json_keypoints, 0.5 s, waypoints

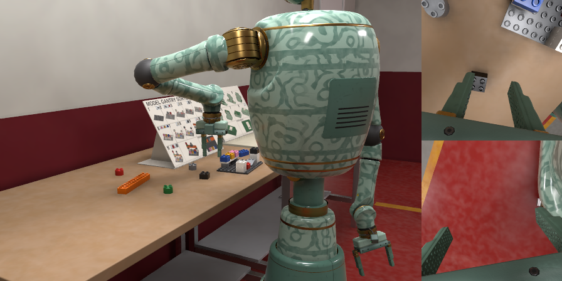R -33 -310 538, -26 -14 -96, 30 93 -21, 110. L 347 164 948, 0 0 -100, -71 -71 0, 45. Base. Camera -1037 937 1301, 86 -48 -19, -49 -87 -1
{"right": {"points": [-2.0, -293.6, 652.7, -52.4, -370.5, 551.9, -13.6, -249.6, 524.1]}, "left": {"points": [347.2, 163.3, 1067.6, 323.9, 140.5, 947.5, 370.2, 186.8, 947.6]}, "base": [0.0, 0.0, 0.000]}

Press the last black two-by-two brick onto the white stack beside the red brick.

{"right": {"points": [-1.8, -293.5, 652.8, -52.3, -370.4, 551.9, -13.6, -249.5, 524.1]}, "left": {"points": [334.5, 203.5, 1038.7, 311.6, 179.9, 918.7, 356.5, 227.6, 918.6]}}
